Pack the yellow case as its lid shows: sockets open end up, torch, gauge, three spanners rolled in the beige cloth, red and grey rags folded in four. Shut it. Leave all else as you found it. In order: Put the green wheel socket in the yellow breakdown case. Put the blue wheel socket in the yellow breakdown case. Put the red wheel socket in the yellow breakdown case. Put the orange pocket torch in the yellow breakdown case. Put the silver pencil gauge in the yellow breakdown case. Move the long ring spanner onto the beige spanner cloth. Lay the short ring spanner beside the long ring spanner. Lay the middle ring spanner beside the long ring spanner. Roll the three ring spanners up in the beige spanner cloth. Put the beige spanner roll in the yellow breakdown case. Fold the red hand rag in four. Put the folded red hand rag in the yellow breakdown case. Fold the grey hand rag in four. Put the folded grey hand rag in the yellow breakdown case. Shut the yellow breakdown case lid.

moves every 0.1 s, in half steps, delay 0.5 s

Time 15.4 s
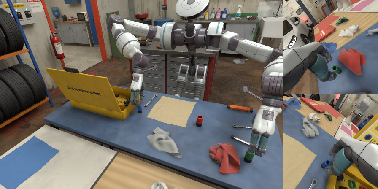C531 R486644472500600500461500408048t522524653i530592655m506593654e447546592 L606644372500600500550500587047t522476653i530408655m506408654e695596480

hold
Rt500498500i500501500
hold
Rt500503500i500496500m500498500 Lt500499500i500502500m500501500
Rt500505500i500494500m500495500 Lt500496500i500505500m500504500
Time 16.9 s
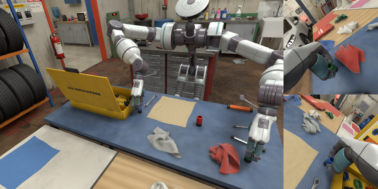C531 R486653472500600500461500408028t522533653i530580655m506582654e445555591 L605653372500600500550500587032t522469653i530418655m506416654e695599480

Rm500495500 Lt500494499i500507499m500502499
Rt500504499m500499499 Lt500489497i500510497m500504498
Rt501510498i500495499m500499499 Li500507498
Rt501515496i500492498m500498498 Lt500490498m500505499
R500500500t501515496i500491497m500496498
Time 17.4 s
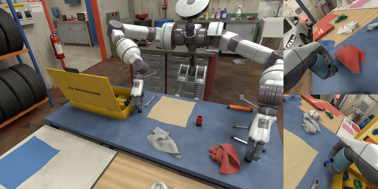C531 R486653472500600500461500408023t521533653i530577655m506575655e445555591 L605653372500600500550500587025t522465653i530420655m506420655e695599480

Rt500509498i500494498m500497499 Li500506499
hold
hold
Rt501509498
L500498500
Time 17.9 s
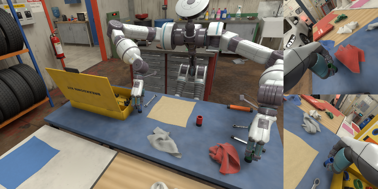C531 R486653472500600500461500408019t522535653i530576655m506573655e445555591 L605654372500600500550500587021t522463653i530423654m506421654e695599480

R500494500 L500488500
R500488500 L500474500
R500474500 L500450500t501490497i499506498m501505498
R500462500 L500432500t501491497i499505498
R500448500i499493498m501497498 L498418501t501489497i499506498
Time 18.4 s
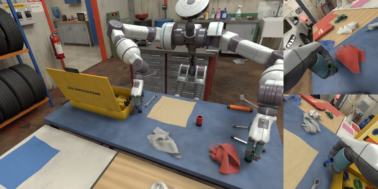C531 R486653472500600500461500408019t521536653i530576654m505573654e445555591 L605653372500600500550500587021t522463653i530424655m505421655e695599480

R501444502t501511497i499492497m501496498 L497418502t501488497i499507498m500506498
R500442500t501512497i499491497 L490428510t501486497i500508498
R497444500t501513497 L480442520500502500500e498476497
R492446503 L465464536500504500500e502480499
R488454507 L451478549499506498500m501506497
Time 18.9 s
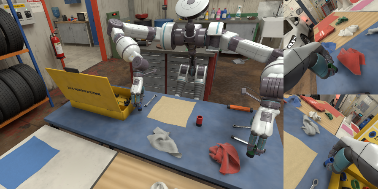C531 R486648472500600500461500408019t521536653i530576654m505573655e445552592 L605643372500600500550500587021t522464653i530424654m506421655e695596480

R478466514 L443494557502508499500
R469478518 L441492559500508500500
R459488525e484508539 L441496559500508500500
R454494529e482514543 L440496560500508500500
R451498531e482514546 L440496560503508500500e488496494
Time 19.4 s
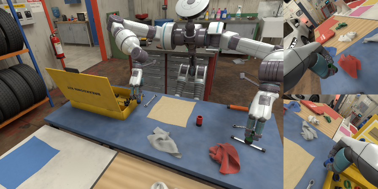C531 R485633472500600500461500408019t521536653i530576654m506573654e446545597 L599628379500600500552500585020t522463653i530424655m505421655e695590480

R450500530e485512544 L440496560503508500500e485494494
R453500527e487512542 L441494559500508500500e482496493
R457504527 L440496560500508500500e482500493
R464512522 L441496559500508500500e482500493
R472518516 L440494560501508502500e478496491
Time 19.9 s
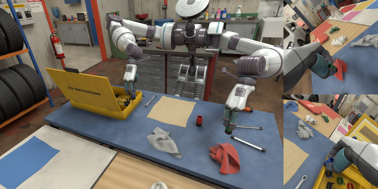C531 R476630478500600500461500408019t521536653i530576654m506573654e443545605 L585627392500600499557500582020t522463653i530424655m506421654e694590479

R483530510 L441496559503508500500
R494534505 L441496559502508499500
R498538501 L441496559500508500500
R500538500 L440496560500508500500
R500534500 L445496556501508502500e467496489
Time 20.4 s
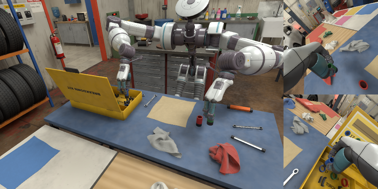C531 R465631484500600500461500408019t521536653i530576654m506573654e439548615 L570626407500600499563501578020t522463653i530424655m506421654e690590478

R501528502 L447496552
R500520503 L461496539500504500500
R500512500 L475496526500504500500
L490498513
hold
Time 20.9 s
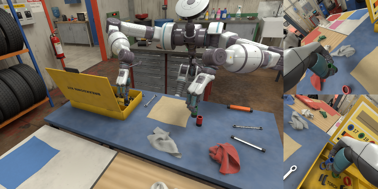C531 R463640485500600500461500408019t521536653i530576654m506573654e438552615 L555625423500600500568500573020t522463653i530424655m506421654e683590475

hold
hold
R498500501
R498502501
R499506498
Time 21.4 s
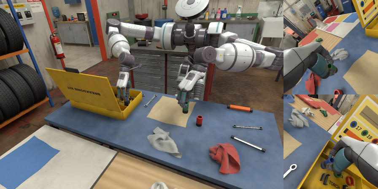C531 R463644485500600500461500408019t521536653i530576654m506573654e438554614 L547625430500600500570500571020t522463653i530424655m506421654e678590473

R499510498
R499514498
R500518500
R501522502
R501522502
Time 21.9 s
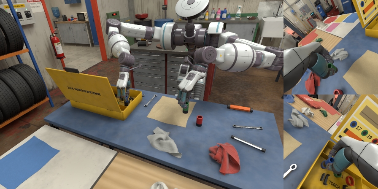C531 R463645485500600500461500408019t521536653i530576654m506573654e438554614 L547625430500600500570500571020t522463653i530424655m506421654e678590473

R500518500
R500512500 L500498500
hold
hold
hold
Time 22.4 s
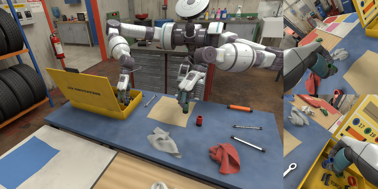C531 R463650485500600500461500408019t521536653i530576654m506573654e438556613 L547625430500600500570500571020t522463653i530424655m506421654e678590473

R500500500t501507499i500495499m500498500
Rt500500499i500499500m500499500
Rt500499500i500501500m500501500
R501500502
Rt500499500i500501500m500502500
Ri500501500
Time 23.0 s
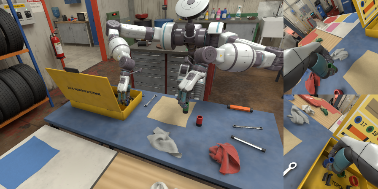C531 R463652485500600500461500408019t521536653i530576654m506573654e438557612 L547625430500600500570500571020t522463653i530424655m506421654e678590473

Rt500496500i500505500m500505500
Rt500497500i500506499m500510499
Rt500499500i500505500m500508500
Rt500501500i500502500
hold
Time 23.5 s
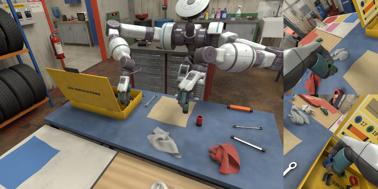C531 R463652485500600500461500408023t521533653i530578655m506575655e438557612 L547625430500600500570500571020t522463653i530424655m506421654e678590473

Rm500502501
hold
Rm500503501
hold
R499498498 L498500501
R499496498 L494500505
R500488500 L486500508
R500482500 L478498514
R500472500e500492507 L473498517
R500466500m500499499e500492510 L469498523
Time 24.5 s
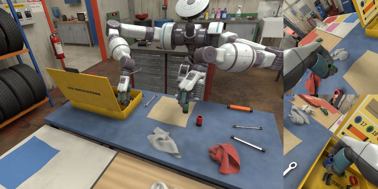C531 R463651485500600500461500408032t521532653i530584654m506583654e438556612 L547625430500600500570500571020t522463653i530424655m506421654e678590473

R500456500e501486512 L463500525
R498448501m500499500e502482513 L454502532
R494440505 L439500538
R486444515500498500500 L429502545e437494489
R474454529500494500500 L420502550e433494490
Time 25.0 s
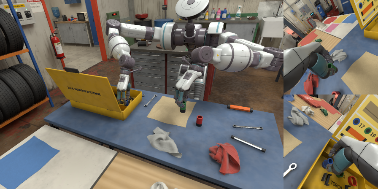C531 R463647485500600500461500408033t521532653i530584654m506585655e438555614 L543625433500600500570500571020t522463653i530424655m506421654e673590472

R462470546500492500500 L417502552e427494492
R452482556500492500500 L417504552
R448490561500490500500 L417502552
R447492562502490499500 L419506552
R445492561502490499500 L418504551e420496502
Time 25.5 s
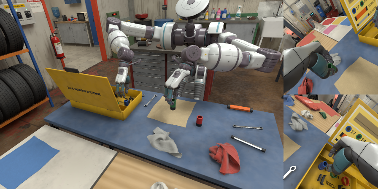C531 R462635486500600500462500408032t521532653i530584654m506584655e438551618 L530626441500600500570500571020t522463653i530424655m506421654e663590471

R445492561500490500500 L418504551t502487496i499508497m501507497e419492505
R445494563500490500500 L418502551e414494509
R445494563500490500500 L419504552e417498512
R445492563500490500500 L419502552e416498515
R447494562502490499500 L418502551e414500519
